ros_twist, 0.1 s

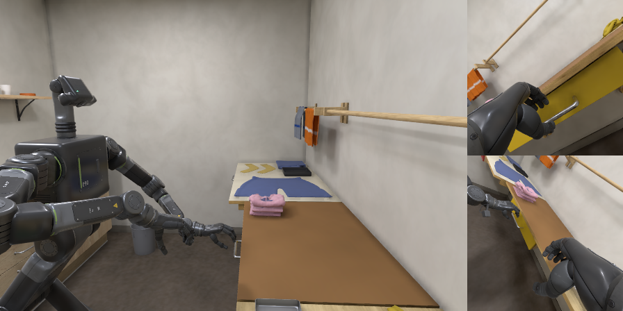R 425 -163 953, 15 13 -98, 75 63 20, 58, tips 15 10 125, 21 84 125, 4 84 126, -13 84 122, -28 87 110. L 570 232 756, 70 0 -72, -72 1 -70, 37, tips 15 -21 125, 21 -73 126, 4 -73 126, -13 -73 122, -27 -76 109. Base. Camera 660 -982 1390, -5 98 -18, 100 5 -1

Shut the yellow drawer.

right_twist: {linear: {x: -0.005, y: -0.003, z: 0.003}, angular: {x: 0.08, y: 0.05, z: -0.14}}
right_gripper: {position: 0.064}
right_thumb: {thumb_x: 0.000, thumb_y: 0.000, thumb_z: 0.000}
right_index: {index_x: 0.000, index_y: 0.000, index_z: 0.000}
right_middle: {middle_x: 0.000, middle_y: 0.000, middle_z: 0.000}
right_ring: {ring_x: 0.000, ring_y: 0.000, ring_z: 0.000}
right_little: {little_x: 0.000, little_y: 0.000, little_z: 0.000}
left_twist: {linear: {x: -0.055, y: 0.015, z: 0.065}, angular: {x: 0.00, y: 0.11, z: -0.02}}
left_gripper: {position: 0.043}
left_thumb: {thumb_x: 0.000, thumb_y: 0.016, thumb_z: 0.000}
left_index: {index_x: 0.000, index_y: -0.018, index_z: 0.000}
left_middle: {middle_x: 0.000, middle_y: -0.029, middle_z: -0.002}
left_ring: {ring_x: 0.000, ring_y: -0.018, ring_z: 0.000}
left_little: {little_x: 0.000, little_y: -0.020, little_z: 0.000}
cmd_vel: {linear: {x: 0.000, y: 0.000}, angular: {z: 0.00}}
